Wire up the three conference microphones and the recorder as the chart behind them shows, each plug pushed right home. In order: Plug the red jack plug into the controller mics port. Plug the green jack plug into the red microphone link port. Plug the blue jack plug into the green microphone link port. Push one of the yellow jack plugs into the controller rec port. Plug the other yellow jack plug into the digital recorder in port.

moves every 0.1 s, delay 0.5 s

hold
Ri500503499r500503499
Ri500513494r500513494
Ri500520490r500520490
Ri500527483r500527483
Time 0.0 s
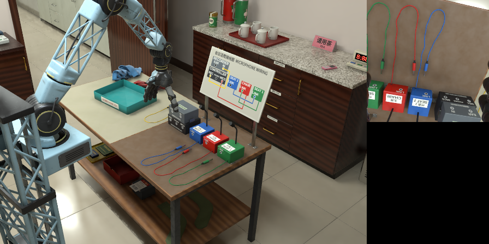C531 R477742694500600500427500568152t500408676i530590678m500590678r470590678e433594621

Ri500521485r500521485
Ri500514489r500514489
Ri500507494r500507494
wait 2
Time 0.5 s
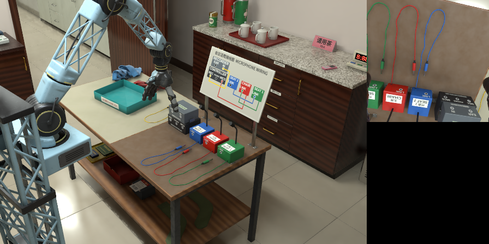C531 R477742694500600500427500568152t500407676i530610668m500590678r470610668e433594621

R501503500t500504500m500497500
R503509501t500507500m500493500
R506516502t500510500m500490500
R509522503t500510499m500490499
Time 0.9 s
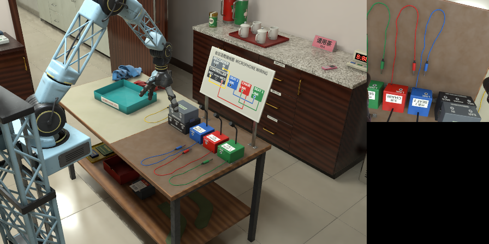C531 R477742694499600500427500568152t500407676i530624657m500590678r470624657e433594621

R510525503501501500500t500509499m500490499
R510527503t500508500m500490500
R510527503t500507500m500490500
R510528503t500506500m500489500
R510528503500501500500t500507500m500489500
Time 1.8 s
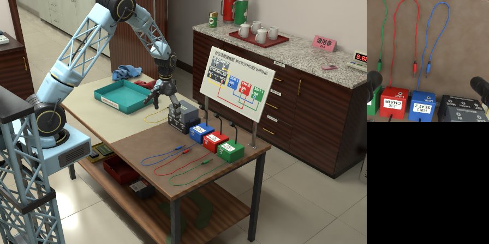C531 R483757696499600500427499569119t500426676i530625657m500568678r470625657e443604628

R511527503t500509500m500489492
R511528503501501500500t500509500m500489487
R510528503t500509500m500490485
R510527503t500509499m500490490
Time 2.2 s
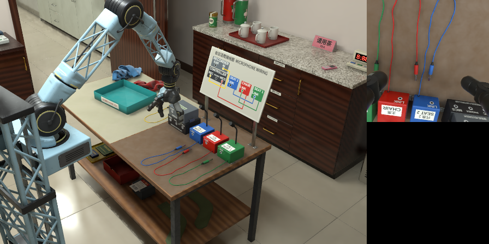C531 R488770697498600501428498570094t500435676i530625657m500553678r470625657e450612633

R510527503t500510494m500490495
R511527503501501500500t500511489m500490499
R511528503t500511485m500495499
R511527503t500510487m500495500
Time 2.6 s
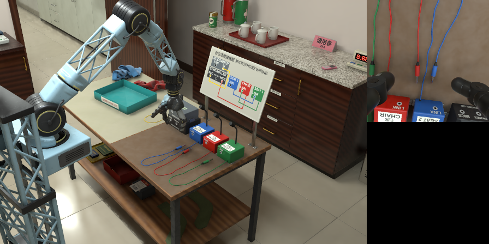C531 R492779698498600501429498570071t500444676i530625657m500539667r470625657e456621636

R510528503t500510492m500495500
R510527504t500508497m500496500
R510527503501501500500t500506500
R510527503t500505501
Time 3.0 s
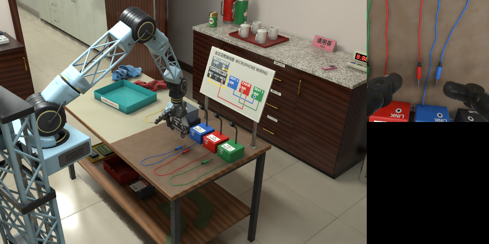C531 R496790700498600502429497571046t500457668i530625657m500527660r470625657e461630640

R510526503t500506501
R508522503
R506516502t500501499m500498499
R503510501t500503498i500496504m500493497r500496504
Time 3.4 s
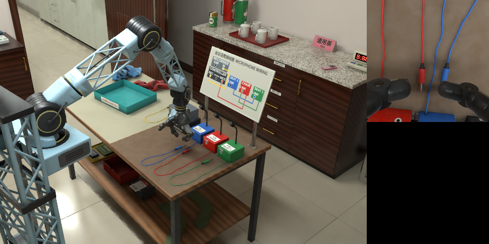C531 R500801701498600502430497571029t500469657i530625657m500522660r470625657e465640642

Rt500499500i500500501m500499500r500500501
R500501500500501500500t500503499i500498502m500497499r500498502
Rt500501501i500501499m500504502r500501499
hold
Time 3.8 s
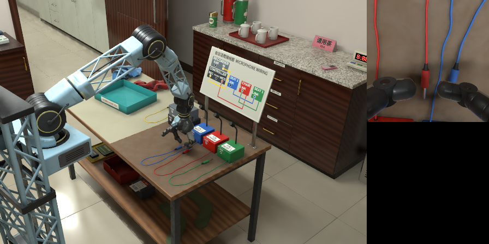C531 R503811702497600502430496571024t500475658i530625657m500522660r470625657e469648644

R500501500i500502498r500502498
R500508501
R500515502i500503497r500503497
R500521503
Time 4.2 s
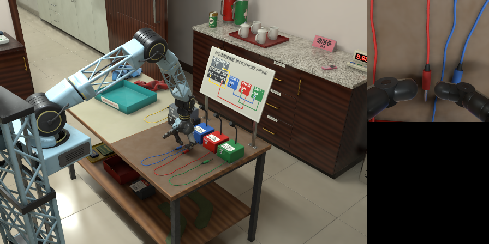C531 R504813702497600502431496572019t500476657i530623659m500518659r470623659e469649645

R501521503
R500519501
R501516500
R502510499
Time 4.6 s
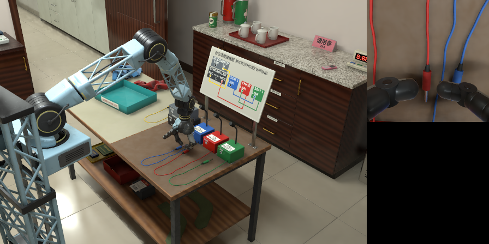C531 R504816703497600502431496572022t500476658i530622659m500521660r470622659e470652646

R503506498
R502504498
R500505499
hold
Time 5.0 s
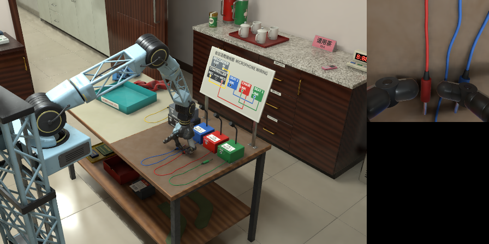C531 R504823703497600502431496572022t500476658i530622659m500521660r470622659e471658648

R499503500
hold
R499502500
hold
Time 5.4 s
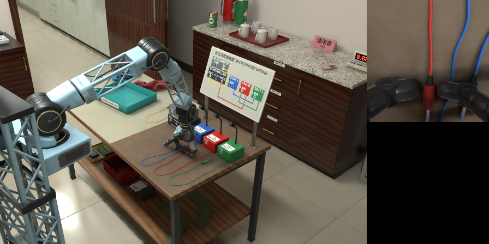C531 R505826703497600503431496572021t500476658i530622659m500521660r470622659e472660647

R498501501
R496499502500499500500
R495499503
R496502503
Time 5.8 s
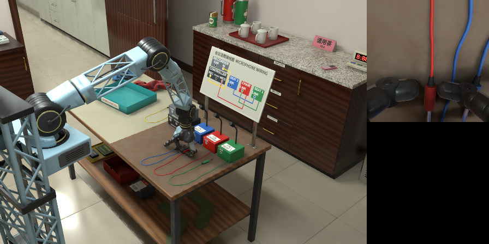C531 R505826703498600502431497572021t500477657i530622659m500521660r470622659e472660648

hold
R499502500
hold
hold
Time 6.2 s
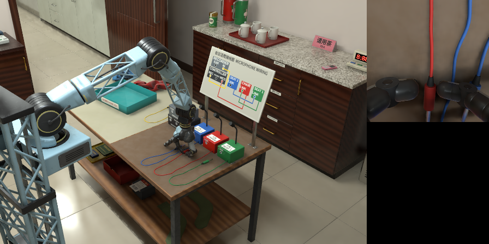C531 R505826703498600502430497572021t500476658i530622659m500521660r470622659e471660648

hold
hold
hold
Ri500502498m500499500r500502498
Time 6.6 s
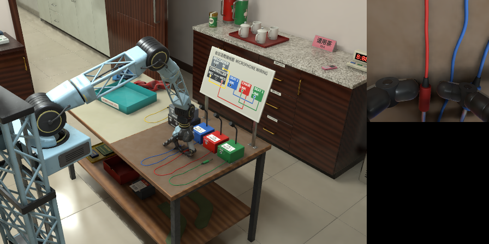C531 R504826704498600502430497572021t500477657i530622659m500521660r470622659e471660649

Rt500503501m500496500
Rt500504500m500495500
Rt500504500i500503497m500495500r500503497
Rt500504500m500495500
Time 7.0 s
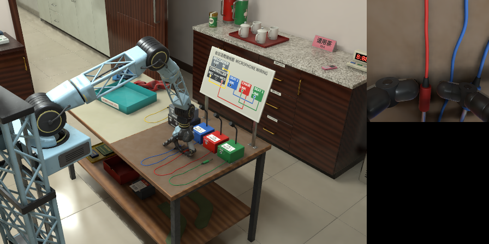C531 R504826704498600502430497572021t500477657i530622659m500521660r470622659e471660649

R500502500m500495500
Rt500503501m500495500
Rt500502499i500503497m500493497r500503497
Rt500509495i500500499m500483490r500500499
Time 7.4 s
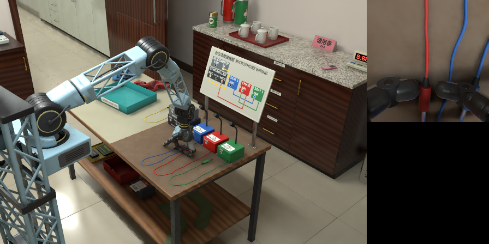C531 R504826704498600502430497571016t500479657i530621660m500518660r470621660e471660649

Rt500516490i500496503m500474482r500496503
Rt500517490i500494505m500473481r500494505
R500496500i500495504m500474483r500495504
R501489499i500495504m500474483r500495504
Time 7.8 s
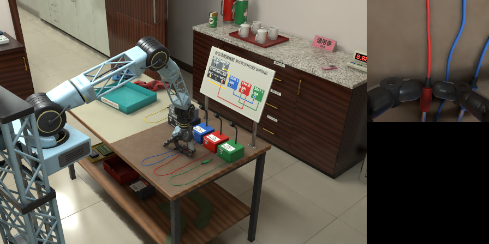C531 R504826704498600502430497571010t500481658i530621661m500515661r470621661e471660649

R499481502i500495504r500495503
R495474507500501500500m500473482r500496502
R487472516t500516490i500497502r500497502
R481473526501502501500r500494504
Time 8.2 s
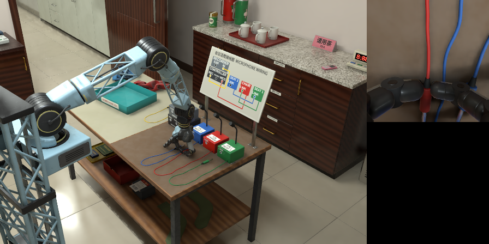C531 R504826704497600503430496571006t500483657i530615665m500513659r470615666e471660648

R474476536501503501500
R470479542501504501500r500497501
R467487545501503502500
R467496546502503502500r500499500
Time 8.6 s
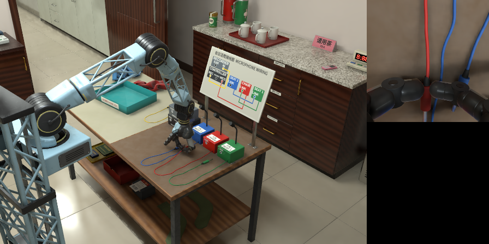C531 R502818705497600503431496572005t500483657i530608670m500512659r470608670e468652648

R470506542502503502500r500495502
R474513537
R486515530501502501500r500495503
R502513525r500495502
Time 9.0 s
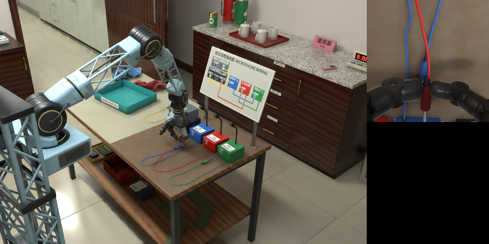C531 R492809720497600504434495575006t500483657i530606672m500512660r470603673e461648655

R513510518
R514508513
R510505508
R505502504
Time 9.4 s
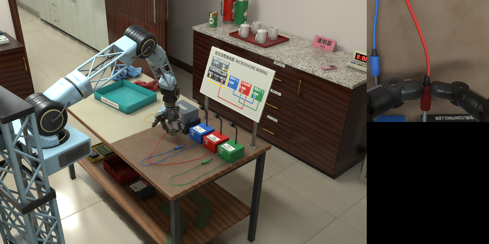C531 R481811736495600506436492577006t500483657i530606672m500512660r470599674e455655664

R502500501
hold
hold
hold
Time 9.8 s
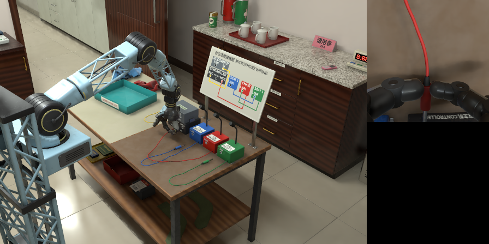C531 R485815743494600506437491577006t500483658i530606672m500512660r470594676e457662667

R503503502502501498500
R506506504503502496500
R507505505
R507502505501501498500
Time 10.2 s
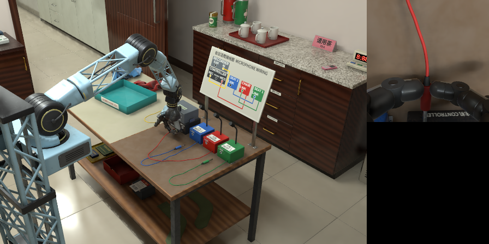C531 R485816744494600507437491577006t500483658i530606672m500512660r470594676e457663666

R507500505
R506500504
R506500505
R506500505
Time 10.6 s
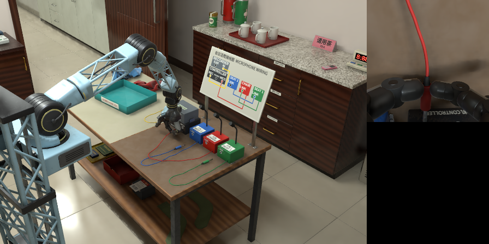C531 R487818745498600509438491578006t500483658i530606672m500512660r470594676e456663668

R507499506502500498500
R509498507504500496500
R510496508504498496500
R510496508503495496500
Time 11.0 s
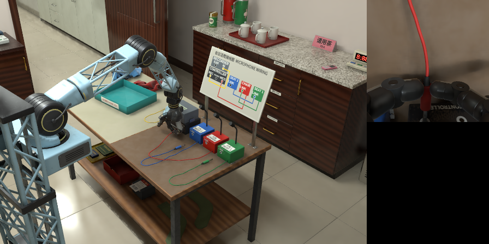C531 R490818747498600509439491578006t500483658i530606672m500512660r470594676e456665668

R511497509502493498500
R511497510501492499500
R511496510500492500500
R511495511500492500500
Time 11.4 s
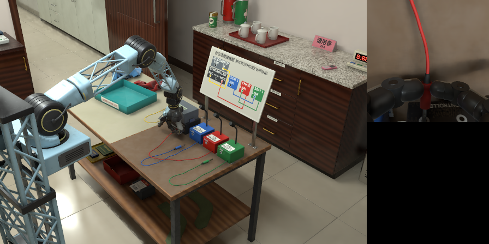C531 R490818748501599512438491578006t500483658i530606672m500513660r470594676e456665668

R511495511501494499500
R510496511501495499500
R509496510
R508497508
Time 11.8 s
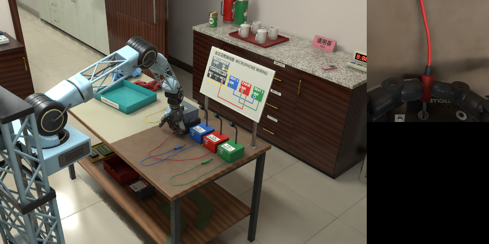C531 R493818749501599513431491572006t500483658i530606672m500513661r470594676e458667667

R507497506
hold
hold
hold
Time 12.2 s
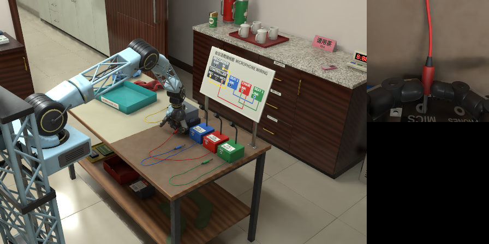C531 R495818752501599514426491567006t500483657i530606672m500513661r470594676e459669667

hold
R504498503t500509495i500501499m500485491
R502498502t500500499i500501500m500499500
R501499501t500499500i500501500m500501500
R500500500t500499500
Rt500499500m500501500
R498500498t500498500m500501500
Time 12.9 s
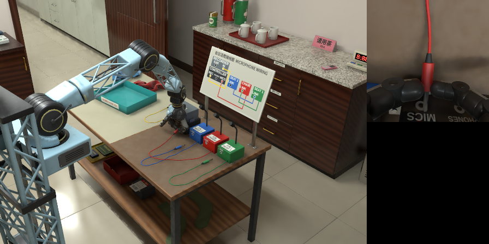C531 R495818752501599514426491567006t500483657i530606672m500513661r470594676e459669667

R496500497t500495500i500508494m500506499r500513494
R494500495499501501500t500494500i500507495m500508499r500517491
R494499495499502501500t500496500i500513490m500506499r500517490
R496499497499503501500m500503500r500516489
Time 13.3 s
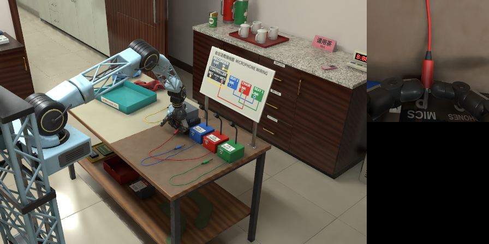C531 R496818752501599514426491567008t500482657i530606672m500514661r470594676e459669667

R498499498498503502500r500514490
R498499499498503502500t500500501i500507495r500510492
R498499498498503502500i500513489
R498499498498503502500
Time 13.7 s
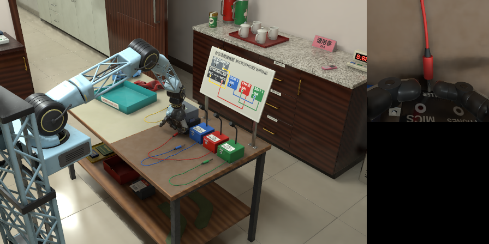C531 R494818751501599514427491567019t500477657i530608670m500520660r470607670e459668667

R498499499498503502500i500508493r500504496
R498499499498503501500i500504496
hold
hold
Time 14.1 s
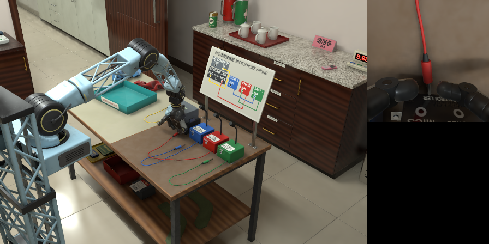C531 R493818750499599511430491571021t500476658i530615665m500521660r470623659e458668667

Ri500504496
Ri500503497
hold
R500500500t500504500m500496500r500504497
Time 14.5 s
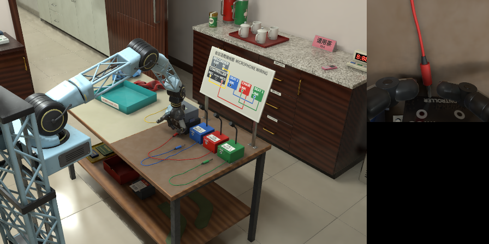C531 R492817749498600509433492574021t500477658i530622659m500521660r470621660e458668668

Rt500505500m500495500
Rt500505500m500495500
Rt500504500m500495500
Rt500503500m500495500
Rt500504500m500495500
Rt500504500m500495500
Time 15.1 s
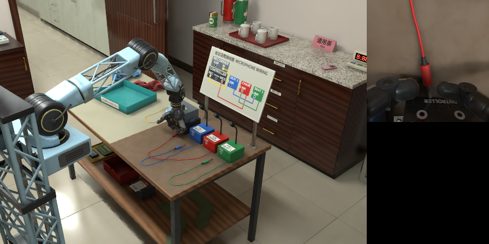C531 R492817749498600509433492574018t500478658i530621661m500519660r470623659e458668668

Rt500504499m500495500
Rt500505499m500495500
Rm500497500
Rt500504500
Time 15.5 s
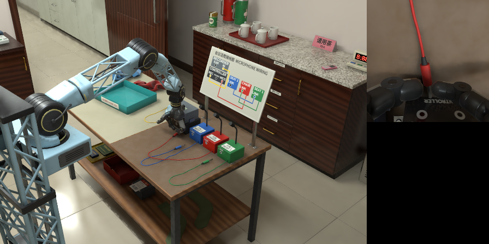C531 R492817749498600509433492574007t500483658i530621661m500513660r470625657e458668668

Rt500501499m500497498r500499501
Rt500501499i500501499m500495498r500495505
Ri500499501r500493506
Ri500498501m500496498r500495505
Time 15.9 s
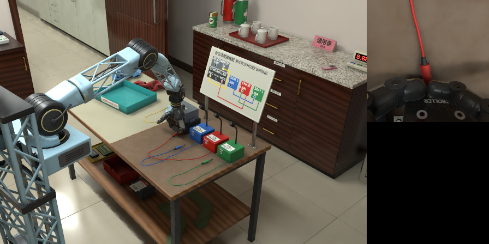C531 R492817749498600509433492574000t500488658i530621661m500508661r470625657e458668668

Ri500499501r500497502
R501500500i500499501
R503499501i500496503r500498502
R504499502i500498501m500497498r500495504
R504499502r500495503
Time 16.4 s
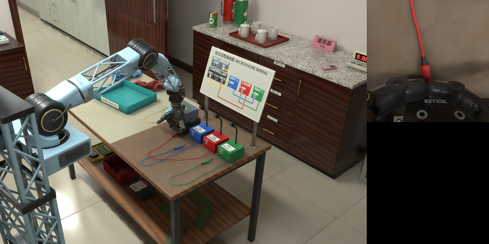C531 R492817749498600509433492574000t500487658i530619662m500507661r470618663e458668668

R504500502i500498501r500499500
R504499503i500495503r500499500
R503499503m500498498r500498501
R503499502t500501498i500497502
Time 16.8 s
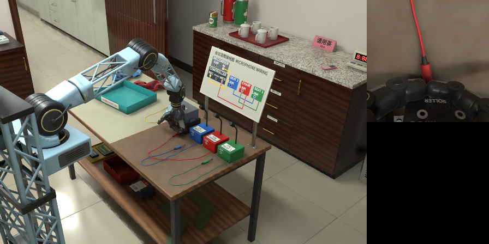C531 R493817749498600509433492574000t500487658i530616665m500507660r470617664e458669668

R502500502
R502500501
hold
R501499500
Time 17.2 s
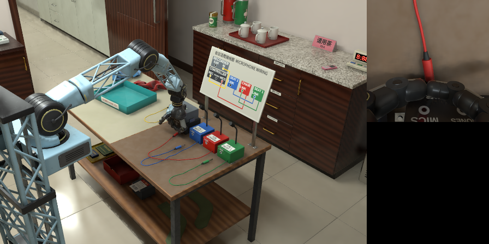C531 R494817750498600509433492574000t500487658i530612666m500507660r470612666e458670668

Rt500501500
hold
hold
R498499499500499501500t500500499i500501499m500500499r500501500
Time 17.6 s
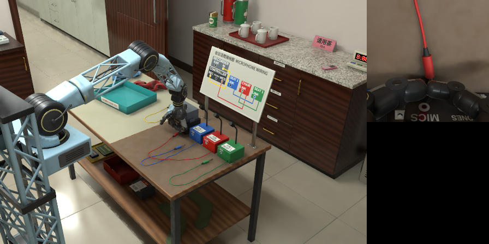C531 R495817751498600509433492574000t500487657i530611668m500507660r470610667e458671668

R496498497499496501500t500495500i500507496m500506500r500507496
R493497495498493500500t500490501i500511492m500513500r500511492
R491496493497491500500t500489501i500511491m500514501r500511491
R490496493497490500500i500505495r500505495
R491496493497491500500t500496500r500505496
R493497495497493500500i500505496m500501500r500505496
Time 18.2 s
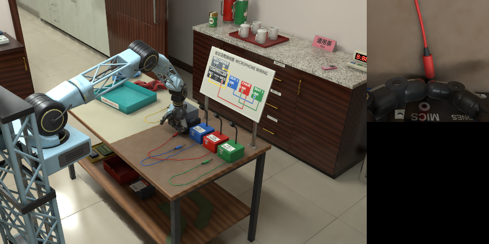C531 R495817751497600509432492573000t500487657i530611667m500508660r470612667e458670667

R494498496498495500500r500503497
R497499498t500501500m500499500r500503497
Rt500501500i500504496r500502498
hold
